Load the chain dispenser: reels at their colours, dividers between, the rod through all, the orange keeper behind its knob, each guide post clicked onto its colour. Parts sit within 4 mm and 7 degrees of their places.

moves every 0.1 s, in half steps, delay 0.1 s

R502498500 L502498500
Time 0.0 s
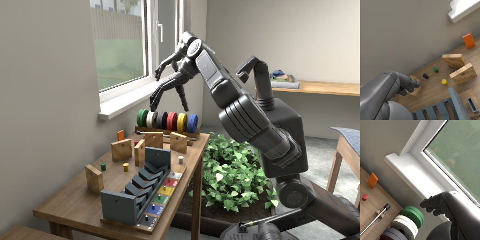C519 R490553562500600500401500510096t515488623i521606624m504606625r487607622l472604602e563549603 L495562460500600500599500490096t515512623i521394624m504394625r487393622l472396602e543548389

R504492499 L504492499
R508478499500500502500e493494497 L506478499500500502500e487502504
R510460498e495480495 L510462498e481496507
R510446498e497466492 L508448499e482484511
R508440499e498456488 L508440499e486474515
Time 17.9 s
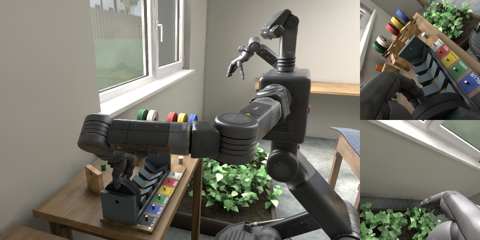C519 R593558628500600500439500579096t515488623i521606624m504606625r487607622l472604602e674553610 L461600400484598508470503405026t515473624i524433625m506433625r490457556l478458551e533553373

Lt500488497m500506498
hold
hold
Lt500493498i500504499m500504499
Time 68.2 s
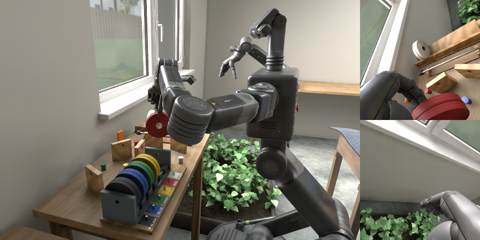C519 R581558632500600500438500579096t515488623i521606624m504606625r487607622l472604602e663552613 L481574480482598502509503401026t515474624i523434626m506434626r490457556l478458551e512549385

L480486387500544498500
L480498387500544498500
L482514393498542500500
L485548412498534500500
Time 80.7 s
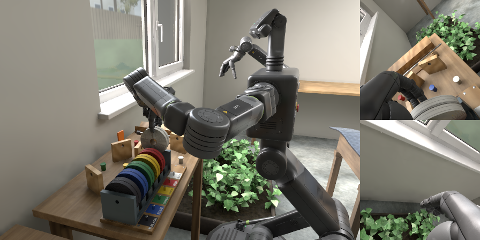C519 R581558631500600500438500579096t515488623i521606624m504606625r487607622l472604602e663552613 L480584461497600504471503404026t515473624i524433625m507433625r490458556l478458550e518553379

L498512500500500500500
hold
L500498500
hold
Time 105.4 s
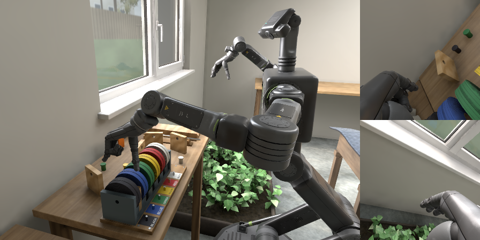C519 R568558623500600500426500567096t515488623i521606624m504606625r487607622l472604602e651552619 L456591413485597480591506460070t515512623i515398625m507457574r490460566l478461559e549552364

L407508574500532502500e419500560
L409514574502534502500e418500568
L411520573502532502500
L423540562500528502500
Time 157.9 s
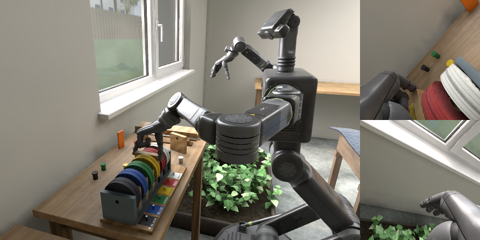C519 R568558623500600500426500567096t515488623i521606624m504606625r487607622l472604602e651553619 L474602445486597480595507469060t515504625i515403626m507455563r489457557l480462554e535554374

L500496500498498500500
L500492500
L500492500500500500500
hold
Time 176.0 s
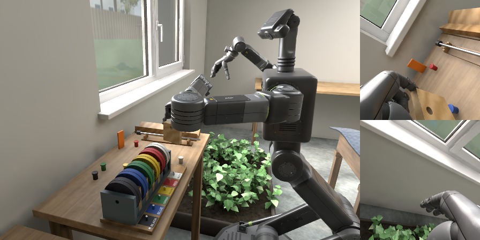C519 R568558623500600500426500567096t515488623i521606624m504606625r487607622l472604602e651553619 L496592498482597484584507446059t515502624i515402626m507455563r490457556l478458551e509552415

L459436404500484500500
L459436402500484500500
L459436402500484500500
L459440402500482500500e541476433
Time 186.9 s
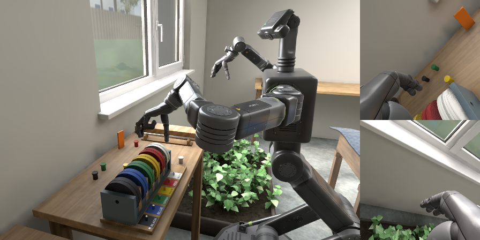C519 R568558623500600500426500567096t515488623i521606624m504606625r487607622l472604602e651553619 L479589459488597478596506474084t515504624i523406626m506405625r490460566l478461559e524552385

L502522557511460495500t500488500i500512500m500512500
L502522559511458495500t500487500i500513500m500512500
L502522559511458495500t500488500i500512500m500511500
L504522559511458495500t500490500i500505500m500505500e465498580
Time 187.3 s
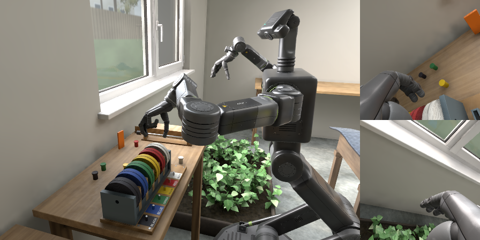C519 R568558624500600500426500567096t515488623i521606624m504606625r487607622l472604602e651553619 L480592471497599484600504502050t515487624i524423625m506422625r490460566l478461559e513554402

L504522557511460495500t500501500i501500500m501500500e472480575
L502520557511458495500t500495499i500504499m500504499r500500499l501499500e476468573
L502522557513458496500t500499500i500502500m500503500r499500500e480468574
L504522557513458496500t500496500m500502500r499500500e484470573
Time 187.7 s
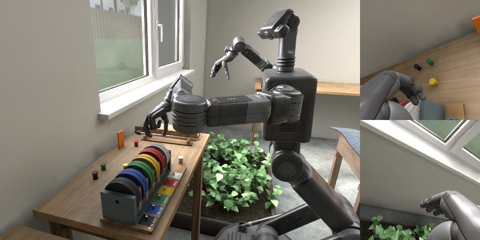C519 R568558624500600500426500567096t515488623i521606624m504606625r487607622l472604602e651553619 L480596481503599490596500526041t515482624i524426625m506426625r490460566l479461559e509551413

L504522557511458495500t501487498i499506500m500506499r500499498l500500499e488472573
L504520557511458495500t500497500i500501500m500502500r501500500l500500501e493468580
L504522557511458495500t500502500i500499500m500499500r500500501e496472574
L504520557513460496500l500500501e500470573
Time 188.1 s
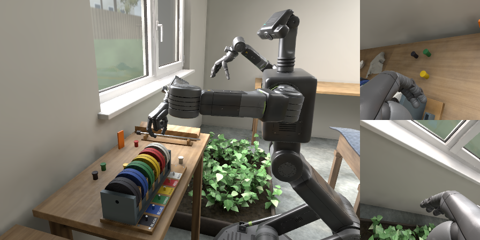C519 R568558624500600500426500567096t515488623i521606624m504606625r487607622l472604602e651553619 L481601493508600499585494552026t516473623i523431625m506432624r490460565l479461559e507546428

L504524557513458496500e502482575
L504518557512458498500
L505522555511458495500
L505522555511458495500
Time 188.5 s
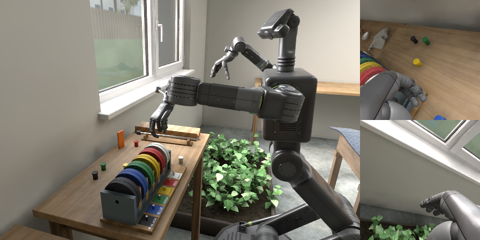C519 R568558624500600500426500567096t515488623i521606624m504606625r487607622l472604602e651553619 L482605505509599509567487573035t515478624i524429625m506429625r490460566l478461560e507542442

L506522557513458496500
L506522557513460496500
L507522555511460495500
L507522555511458495500
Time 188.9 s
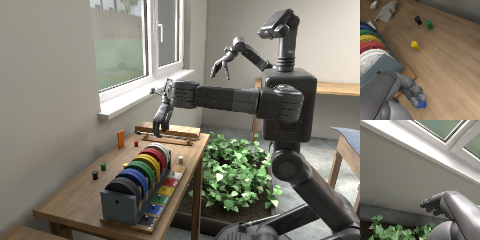C519 R568559624500600500426500567096t515488623i521606624m504606625r487607622l472604602e651553619 L483610517508598519544479587035t515478624i524428625m506429625r490460566l478461560e508548454

L507520555510460497500
L507520551510462497500
L505516541510470497500
L504512527508478497500
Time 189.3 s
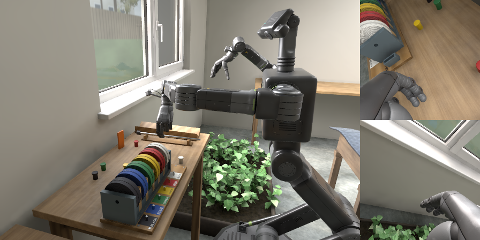C519 R568559624500600500426500567096t515488623i521606624m504606625r487607622l472604602e651553619 L484614528505596527518473594035t515478624i524428625m506429625r490460566l478461560e512554466

L502504512
L502500502502496500500
hold
hold
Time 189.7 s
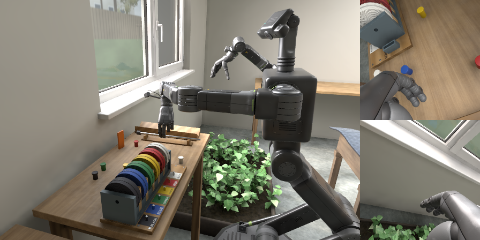C519 R568558624500600500426500567096t515488623i521606624m504606625r487607622l472604602e651553619 L484616532503595531508469595035t515478624i524428625m506429625r490460566l478461560e513556470

hold
B502503494
B508511479
B515520461
B519526450
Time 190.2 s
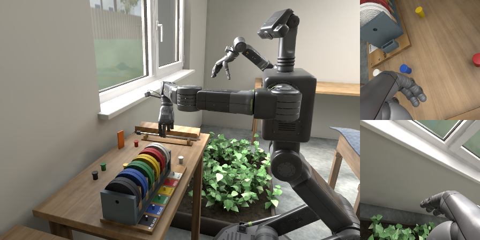C519 R570559624500600499427500569096t515488623i521606624m504606625r487607622l472604602e652552617 L484616535503595531511469595035t515478624i524428625m506429625r490460566l478461560e511556470

B520527449
B516522459
B509512477
hold
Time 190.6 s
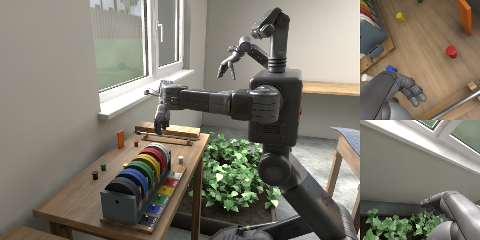C519 R577558619501600500438500579096t515488623i521606624m504606625r487607622l472604602e660553601 L479616544508595530524469592035t515478624i524428625m506429625r490460566l478461560e498556478

hold
hold
hold
hold
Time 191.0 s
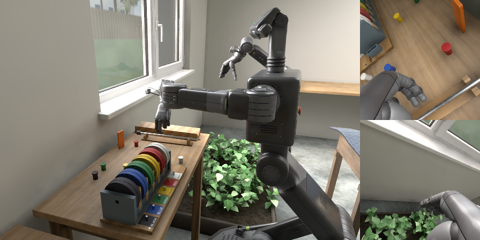C519 R580559621500600499439500579096t515488623i521606624m504606625r487607622l472604602e660553601 L481616546508595530525469592035t515478624i524428625m506429625r490460566l478461560e498555479

hold
hold
hold
hold
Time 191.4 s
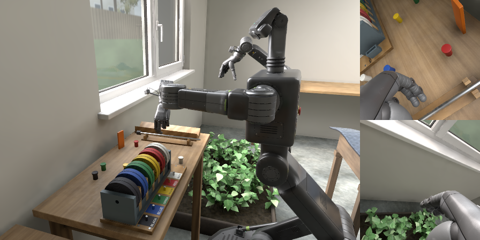C519 R579558620500600500438500579096t515488623i521606624m504606625r487607622l472604602e660552601 L480616545508595530525469592035t515478624i524428625m506429625r490460566l478461560e498556478

hold
L500502498
L500516502t500496500i500504500m500504500
L500534506
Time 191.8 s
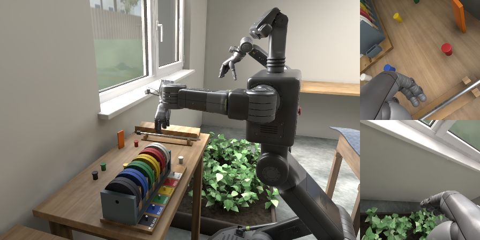C519 R579559620500600500439500579096t515488623i521606624m504606625r487607622l472604602e660553601 L481616545508595530525469592035t515478624i524428625m506429625r490460566l478461560e498556478

L500542504t500496500i500504500m500504500
L500540500t500497500i500504500m500504500
L500524498t500497500i500504500m500504500
L500508498t500497500i500505500m500504500
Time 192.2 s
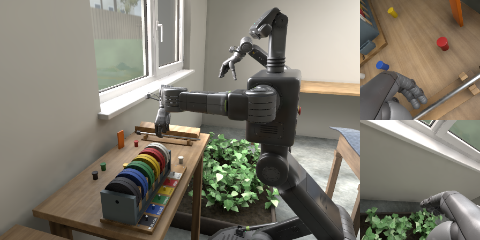C519 R579559621500600500439500579096t515488623i521606624m504606625r487607622l472604602e660553601 L481623546508595530525469592025t515474624i524434625m506434625r490460566l478461560e500560480

Lt500497500i500505500m500504500
Lt500497500i500505500m500504500
Lt500497500i500505500m500504500
Lt500497500i500505500m500504500
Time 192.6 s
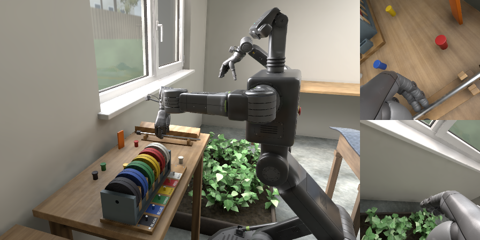C519 R579558620500600500439500579096t515488623i521606624m504606625r487607622l472604602e660553601 L481625546508595530525469592016t515470624i524440625m506439625r490460566l478461560e500561480

Lt500496500i500501500m500504500
Lm500504500
Lt499496500m500499500
Lt499496500m500499500
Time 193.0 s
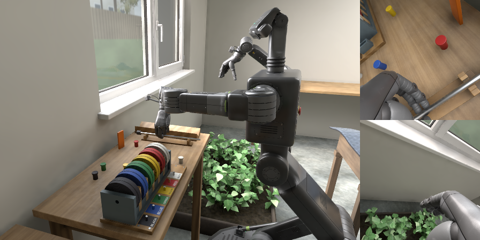C519 R579558620500600500439500579096t515488623i521606624m504606625r487607622l472604602e660553601 L480625546508595530525469592009t516466624i524442626m506443626r490460566l478461560e500561480

Lt499500500i500501500m500501500
Lt501494498i499505499m500506498r500500499l501500499
Lt502487495i498509497m499510496r500500497l501500497
Lt502482493i498510496m499511495
Lr500500497l501500497
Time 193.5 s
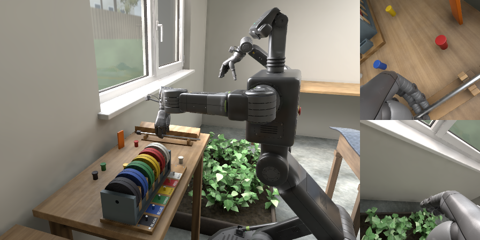C519 R579558620500600500439500579096t515488623i521606624m504606625r487607622l472604602e660553601 L480625546508595530525469592005t515464624i523444625m506444625r490460564l479461558e500561480

Lt502482493i499509496m499510495r500500497
Ll500500498
Lr500500497l500500498
hold
